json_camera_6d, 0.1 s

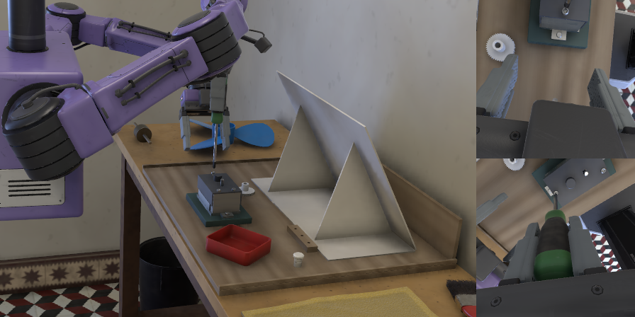R -41 -117 1581, -7 94 34, -9 34 -94, 30. L -70 -32 1701, 9 97 -24, -96 2 -27, 78. Base. Camera 1486, 7 -94 -34
{"right": {"position": [-0.041, -0.117, 1.581], "rotation": [0.994, 0.092, -0.059, -0.087, 0.337, -0.938], "gripper": 0.030}, "left": {"position": [-0.070, -0.032, 1.701], "rotation": [0.255, -0.260, -0.931, -0.963, 0.022, -0.269], "gripper": 0.078}, "base": [0.000, 0.000, 0.000]}

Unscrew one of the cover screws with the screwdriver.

{"right": {"position": [-0.041, -0.115, 1.581], "rotation": [0.781, 0.259, -0.568, -0.621, 0.230, -0.749], "gripper": 0.000}, "left": {"position": [-0.070, -0.032, 1.701], "rotation": [0.254, -0.260, -0.931, -0.963, 0.022, -0.269], "gripper": 0.078}, "base": [0.000, 0.000, 0.000]}
